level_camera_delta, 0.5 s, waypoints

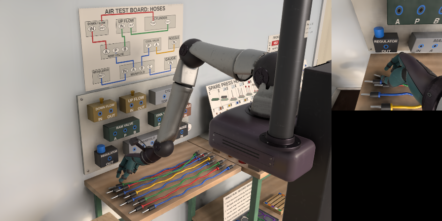R -177 710 1154, -55 80 -24, -40 0 91, 9, tips 15 30 124, 16 64 126, 6 44 74, -10 40 66, -21 39 60. Base. Camera 1604, 0 35 94, 100 0 0

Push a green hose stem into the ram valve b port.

R493518520500494502501t500500500i500500500m500500499r500500499l500500500 B500500500
